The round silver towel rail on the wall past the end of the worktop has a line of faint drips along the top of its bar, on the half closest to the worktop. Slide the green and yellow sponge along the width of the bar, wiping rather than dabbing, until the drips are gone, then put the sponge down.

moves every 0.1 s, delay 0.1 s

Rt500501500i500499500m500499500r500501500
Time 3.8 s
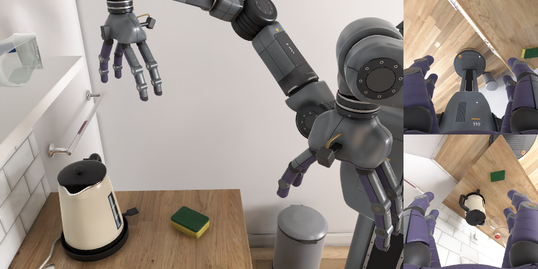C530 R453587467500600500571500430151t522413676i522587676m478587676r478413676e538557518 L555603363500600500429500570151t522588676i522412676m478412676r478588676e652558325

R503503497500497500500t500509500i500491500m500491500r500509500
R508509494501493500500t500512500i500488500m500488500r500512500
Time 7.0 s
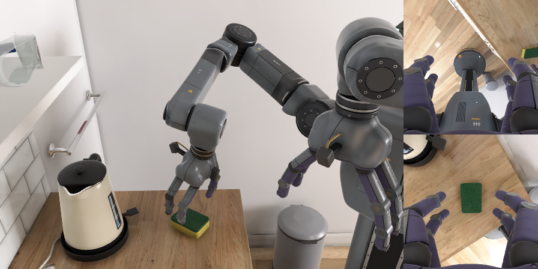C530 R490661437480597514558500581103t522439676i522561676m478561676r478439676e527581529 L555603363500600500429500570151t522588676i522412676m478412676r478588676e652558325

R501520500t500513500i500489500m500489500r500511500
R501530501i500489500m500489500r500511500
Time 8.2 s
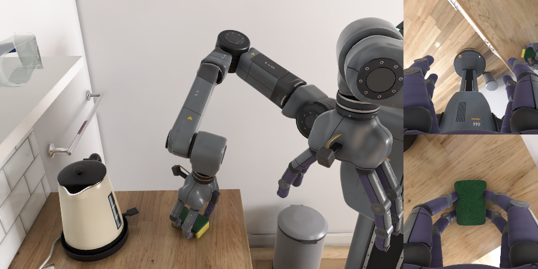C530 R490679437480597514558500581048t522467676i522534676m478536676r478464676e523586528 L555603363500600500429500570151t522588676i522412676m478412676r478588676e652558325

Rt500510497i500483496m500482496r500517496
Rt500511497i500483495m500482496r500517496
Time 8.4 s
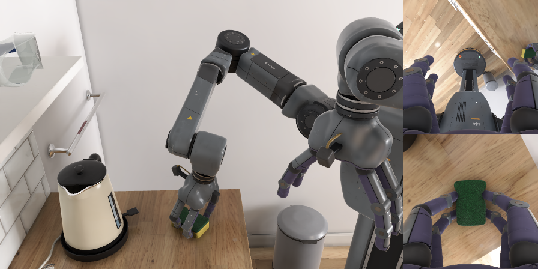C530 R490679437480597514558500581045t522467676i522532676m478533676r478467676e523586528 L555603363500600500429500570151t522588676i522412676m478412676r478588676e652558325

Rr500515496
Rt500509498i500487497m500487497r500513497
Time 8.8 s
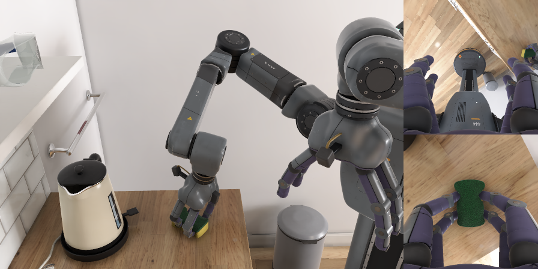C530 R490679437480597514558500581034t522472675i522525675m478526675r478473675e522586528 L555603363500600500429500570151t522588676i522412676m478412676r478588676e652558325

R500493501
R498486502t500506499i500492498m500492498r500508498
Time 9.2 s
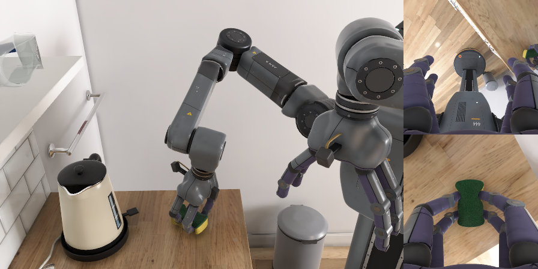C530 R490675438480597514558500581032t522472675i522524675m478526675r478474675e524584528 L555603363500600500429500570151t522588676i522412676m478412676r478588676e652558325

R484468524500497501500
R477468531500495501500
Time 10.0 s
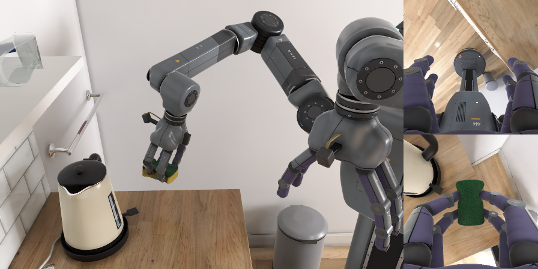C530 R467652467473596511542501591036t522471676i522527676m478528676r478471676e550574541 L555603363500600500429500570151t522588676i522412676m478412676r478588676e652558325

R466485538501492502500i500489497m500488497r500512497
R465486538501492503500
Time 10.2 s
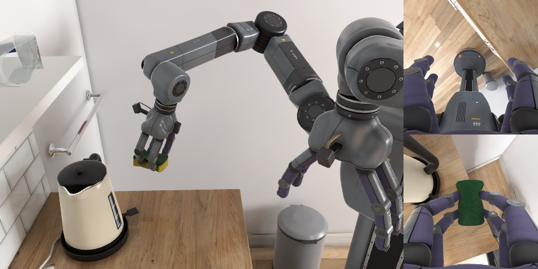C530 R459649475471595509536502593033t522472676i522525676m478527676r478472676e553575543 L555603363500600500429500570151t522588676i522412676m478412676r478588676e652558325

R464487537501493503500t500507498i500490497m500488497r500512497
R463488535502493503500t500507498i500489497
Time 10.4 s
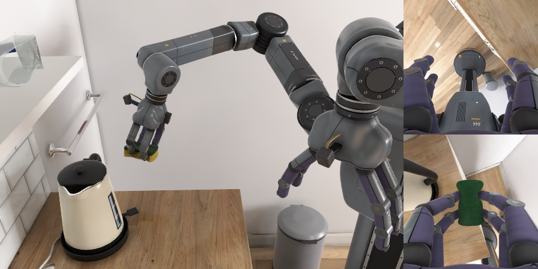C530 R451645484469595508530502595032t522473676i522525676m478526676r478473676e554576544 L555603363500600500429500570151t522588676i522412676m478412676r478588676e652558325

R461488533502492503500
R459489532501492503500t500507498
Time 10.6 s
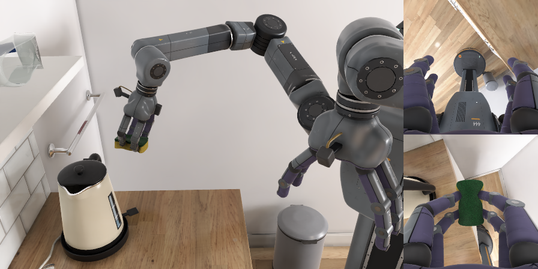C530 R442643492467594507525501597031t522473676i522524676m478526676r478474676e554578544 L555603363500600500429500570151t522588676i522412676m478412676r478588676e652558325

R458490531501492503500
R457491529501492503500
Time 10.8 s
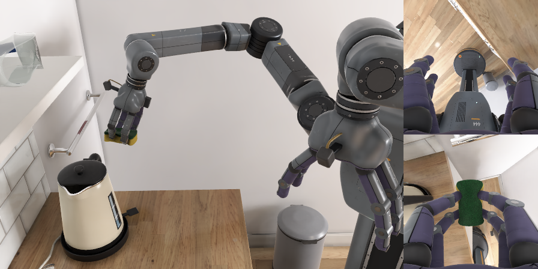C530 R433640499465594505518501598031t522473676i522524676m478525676r478474676e551580544 L555603363500600500429500570151t522588676i522412676m478412676r478588676e652558325

R454492525501492503500t500507498
R452494521501492503500r500511497
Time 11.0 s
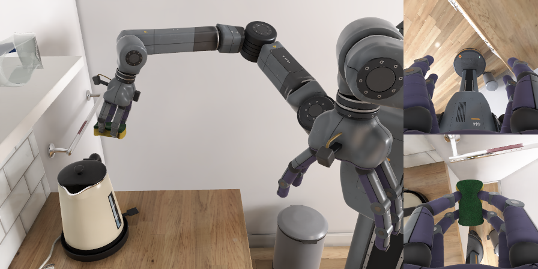C530 R423638505463593503512501599030t522474676i522523676m478525676r478474676e546583544 L555603363500600500429500570151t522588676i522412676m478412676r478588676e652558325

R450498517502492503500
R451503513502493504500t500507498m500489497
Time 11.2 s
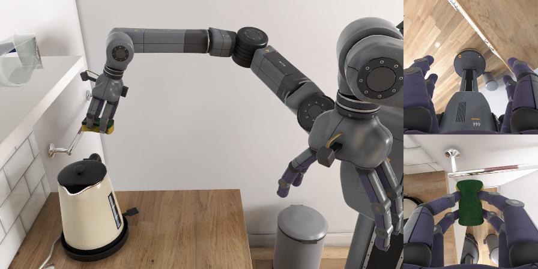C530 R412637510462593501505501600030t522474675i522523676m478525676r478474676e539587542 L555603363500600500429500570151t522588676i522412676m478412676r478588676e652558325

R460511507
R471517503
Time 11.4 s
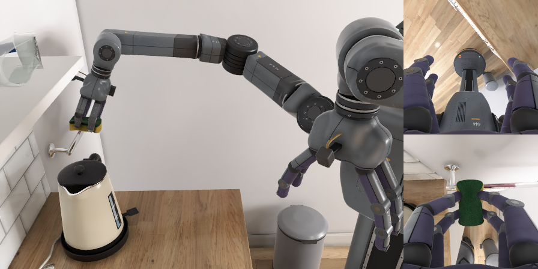C530 R401639512460592500501500600030t522474675i522523676m478525676r478474675e531592538 L555603363500600500429500570151t522588676i522412676m478412676r478588676e652558325

R482518501t500507498
R491516499500500501500
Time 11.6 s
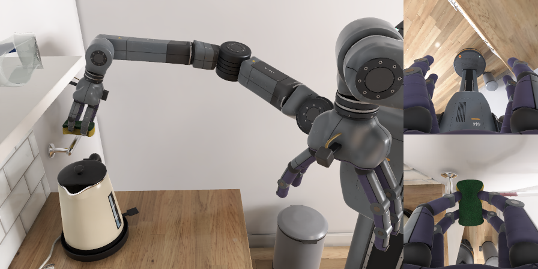C530 R396643513460592500501500600030t522474675i522523676m478525676r478474675e526596535 L554603363500600500429500570151t522588676i522412676m478412676r478588676e652558325

R497512498t500506498i500492497m500491497r500509497
R499508499t500503499i500495498m500494498r500506498
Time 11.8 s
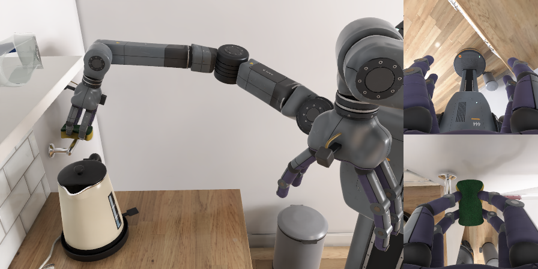C530 R394646513460592500500500600030t522474675i522523676m478525676r478474675e524598534 L555603363500600500429500570151t522588676i522412676m478412676r478588676e652558325

Ri500496499m500495499r500505499
hold
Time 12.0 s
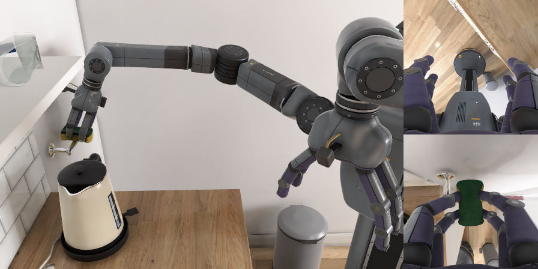C530 R394648513460592500501500600032t522473676i522525676m478526676r478473676e524599534 L555603363500600500429500570151t522588676i522412676m478412676r478588676e652558325

hold
Rt500504499
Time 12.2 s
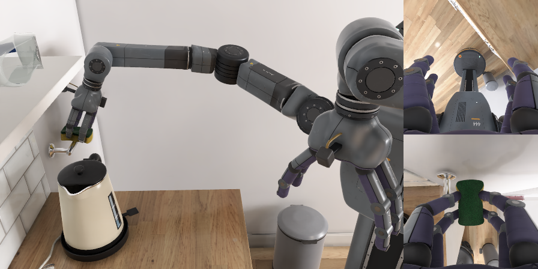C530 R394648513460591500501500600034t522473676i522526676m478527677r478472676e524599534 L555603363500600500429500570151t522588676i522412676m478412676r478588676e652558325

R500501500
R500502500
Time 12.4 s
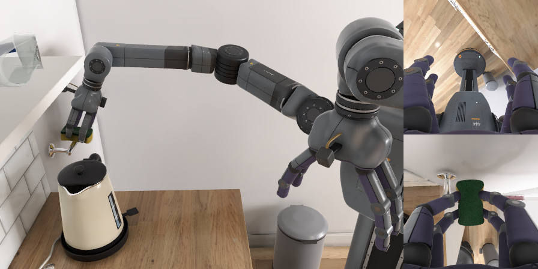C530 R394648513460591500501500600034t522472676i522526676m478528677r478472676e524599534 L555603363500600500429500570151t522588676i522412676m478412676r478588676e652558325

R500503500
R500504500
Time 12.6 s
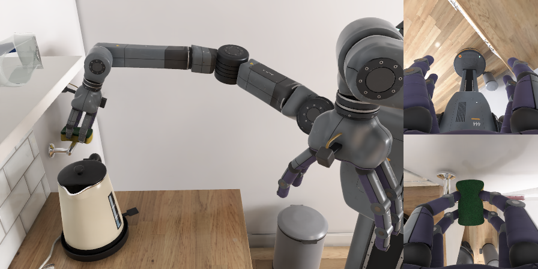C530 R394648513459591500501500600035t522472676i522526676m478528677r478472676e524599534 L555603363500600500429500570151t522588676i522412676m478412676r478588676e652558325

R499504500
Rt500505499i500493498r500508498
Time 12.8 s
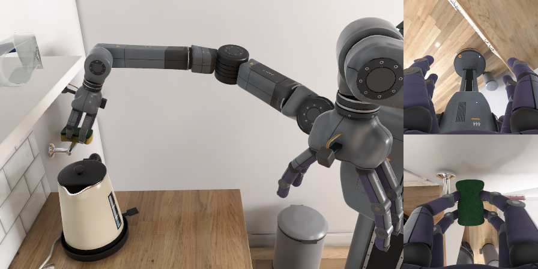C530 R394649513459591500501500600035t522472676i522526676m478528677r478472676e524599535 L555603363500600500429500570151t522588676i522412676m478412676r478588676e652558325

R500503499t500506499i500491498m500491498r500509498
Rt500507498i500490497m500490497r500510497
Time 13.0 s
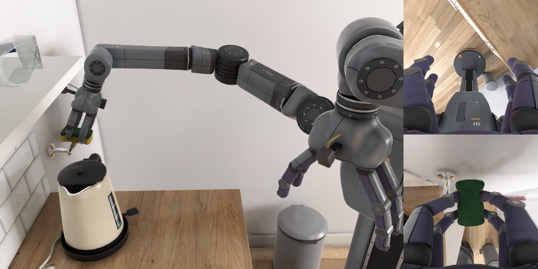C530 R394649513459591500501500600035t522472676i522526676m478528677r478472676e524599534 L555603363500600500429500570151t522588676i522412676m478412676r478588676e652558325

R500501500t500508498i500489497m500489497r500511497
R500502501t500509497i500488496m500487496r500513496
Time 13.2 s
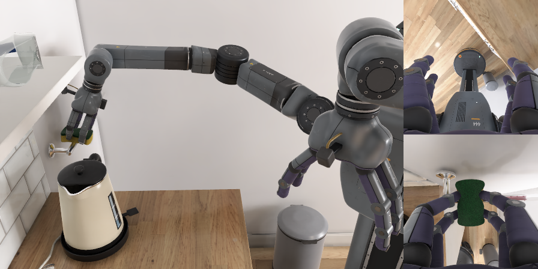C530 R394649513459591500501500600034t522472676i522526676m478527676r478472676e524599535 L555603363500600500429500570151t522588676i522412676m478412676r478588676e652558325

R499507503i500487496m500487496
R499510507
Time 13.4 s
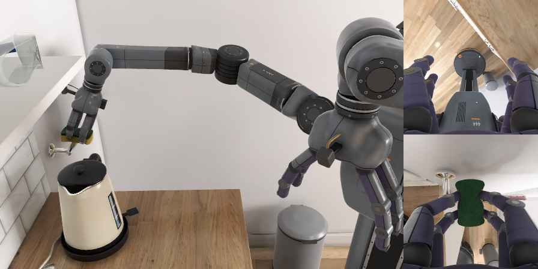C530 R394650513459591500501500600032t522473676i522525676m478526676r478473676e524599535 L555603363500600500429500570151t522588676i522412676m478412676r478588676e652558325

R500509520i500489497
R500506533
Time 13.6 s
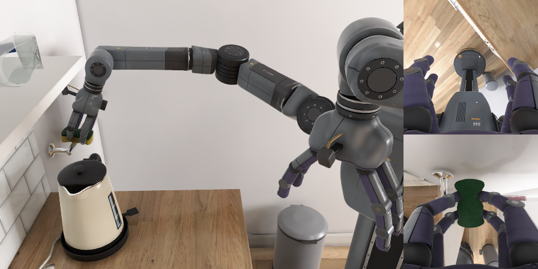C530 R394651515459591500500500600030t522474675i522523675m478524675r478474675e524599535 L555603363500600500429500570151t522588676i522412676m478412676r478588676e652558325

R499505540
R499505541
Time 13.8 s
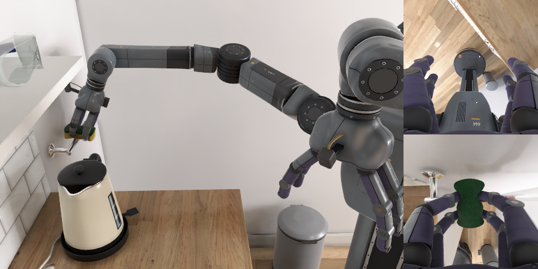C530 R394651522459591500500500600030t522474675i522523675m478523675r478474675e525598536 L555603363500600500429500570151t522588676i522412676m478412676r478588676e652558325

R500504540
R500504539
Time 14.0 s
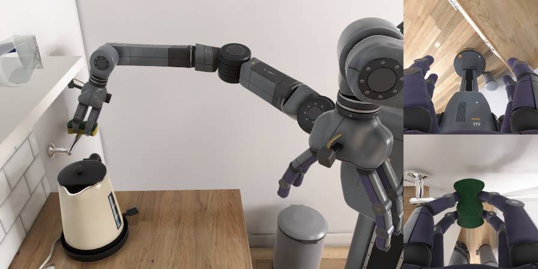C530 R394651531459591500500501600030t522474675i522523675m478523675r478474675e526598536 L555603363500600500429500570151t522588676i522412676m478412676r478588676e652558325

R500504540
R500504538501500501500
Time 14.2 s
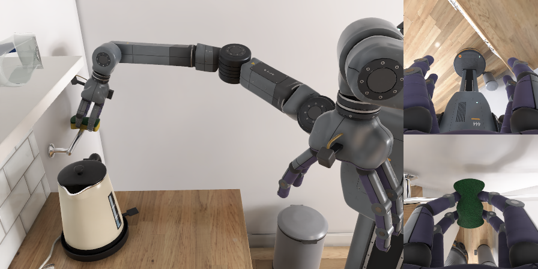C530 R394651539459591500500501600030t522474675i522523675m478523675r478474675e526599537 L555603363500600500429500570151t522588676i522412676m478412676r478588676e652558325

R502504529501500506500
R505505521501501511500
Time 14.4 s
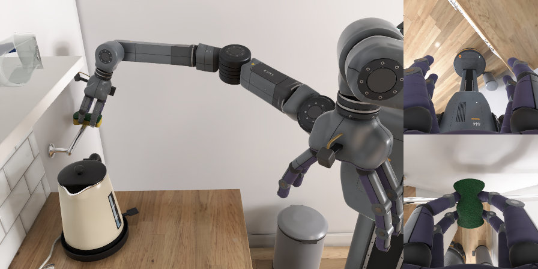C530 R394651547457590500500500600030t522474675i522523675m478523675r478474675e527600537 L555603363500600500429500570151t522588676i522412676m478412676r478588676e652558325

R507506518501501514500
R508507517500500515500
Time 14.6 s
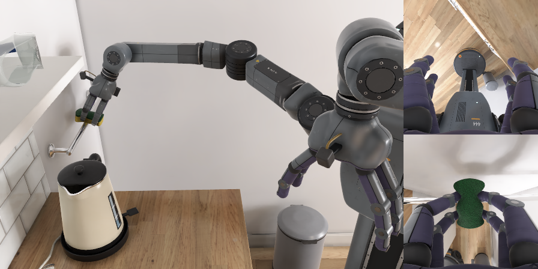C530 R395652550448585500501500600030t522474675i522523675m478523675r478474675e533597541 L555603363500600500429500570151t522588676i522412676m478412676r478588676e652558325

R507509515500500516500
R506510511500500517500
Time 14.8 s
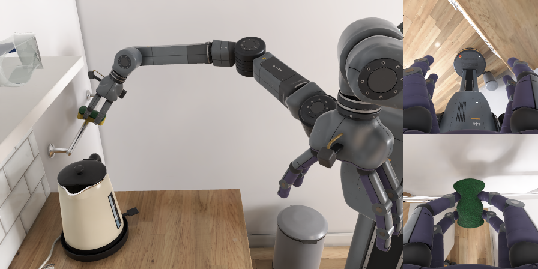C530 R396652554438578500500500600030t522474675i522523675m478523675r478474675e541596546 L555603363500600500429500570151t522588676i522412676m478412676r478588676e652558325

R506510506500500517500
R506510501500500516500
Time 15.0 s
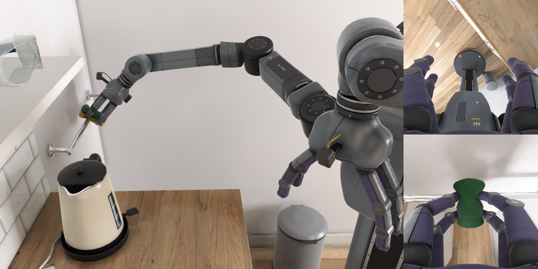C530 R397654555428569500500500600030t522474675i522523675m478523675r478474675e548597550 L555603363500600500429500570151t522588676i522412676m478412676r478588676e652558325

R504510496501500516500
R503510492500500517500
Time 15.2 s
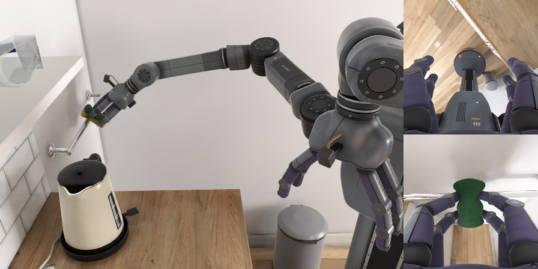C530 R398655555420560500500500600030t522474675i522523675m478523675r478474675e555598553 L555603363500600500429500570151t522588676i522412676m478412676r478588676e652558325

R503511487500500517500
R503511483500500516500
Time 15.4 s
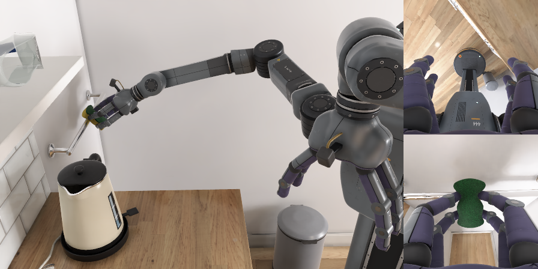C530 R399656554413548501501500600030t522474675i522523675m478523675r478474675e559601555 L555603363500600500429500570151t522588676i522412676m478412676r478588676e652558325

R501507480500500512500
R499503478
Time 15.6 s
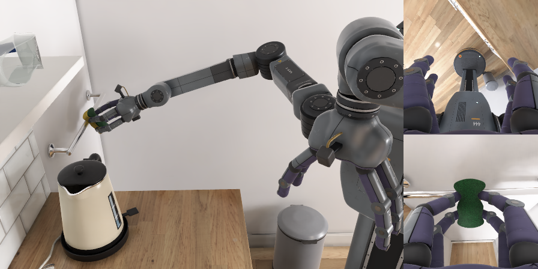C530 R400658550408538501501500600030t522474675i522523675m478523675r478474675e562603556 L555603363500600500429500570151t522588676i522412676m478412676r478588676e652558325

R499501476e487468489
R499501475e486469487
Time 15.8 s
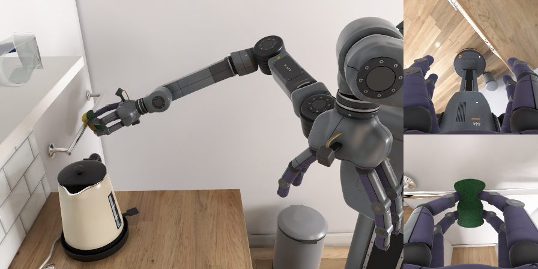C530 R399658545407536501501500600030t522474675i522523675m478523675r478474675e560598554 L555603363500600500429500570151t522588676i522412676m478412676r478588676e652558325

R498501474
R498501471
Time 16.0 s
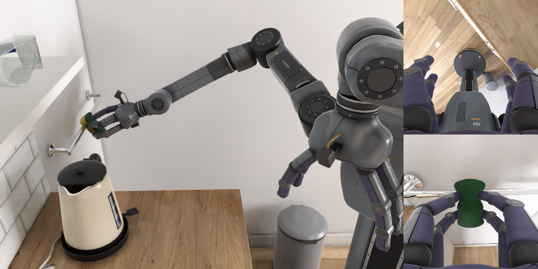C530 R399658540407536501501500600030t522474675i522523675m478523675r478474675e557591551 L555603363500600500429500570151t522588676i522412676m478412676r478588676e652558325

R498501468
R498501464
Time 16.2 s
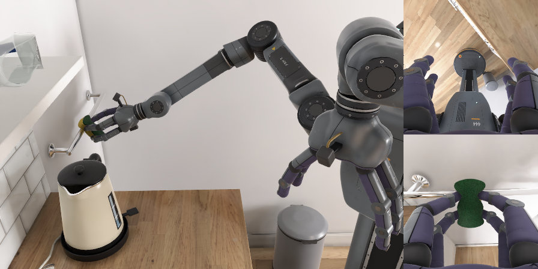C530 R399658534407536501501500600029t522474675i522523675m478523675r478474675e554584547 L555603363500600500429500570151t522588676i522412676m478412676r478588676e652558325

R498501461
R498501460
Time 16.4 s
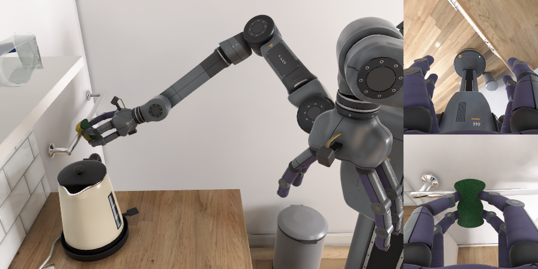C530 R399658526407536501501500600029t522474675i522523675m478523675r478474675e550578543 L555603363500600500429500570151t522588676i522412676m478412676r478588676e652558325

R503505464
R514512473e496493493
